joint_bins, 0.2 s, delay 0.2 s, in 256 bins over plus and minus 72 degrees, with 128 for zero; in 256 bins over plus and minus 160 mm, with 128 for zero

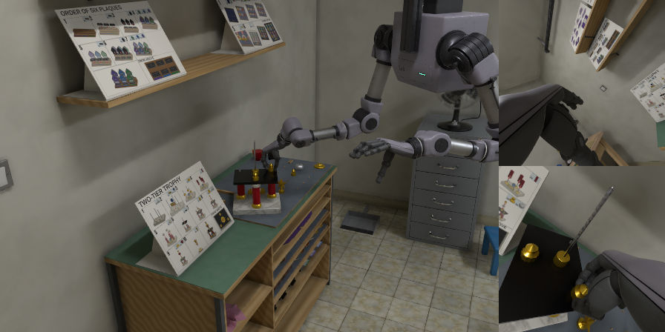R joints 7 5 81 -25 -65 57, 496 -378 179, 0 2 -100, 64 -77 -1, 19, tips 14 30 124, 22 64 125, 5 63 125, -11 40 60, -27 38 55. L joints -30 12 136 0 -20 0, 420 286 427, 76 4 -65, -65 20 -73, 96, tips 15 12 123, 26 -105 124, 5 -106 125, -16 -106 122, -40 -102 103. Torso joints 681. Base. Camera 1111 1415 975, -25 -89 -38, -96 29 -4

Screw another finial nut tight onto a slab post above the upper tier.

143 127 107 129 107 166 11 127 123 130 128 131 129 128 130 129 128 128 128 128 129 127 128 128 128 128 128 128 255 128 128 128 128 128 128 128 128 128 128 128 128 128 128 128 128 128 128 128
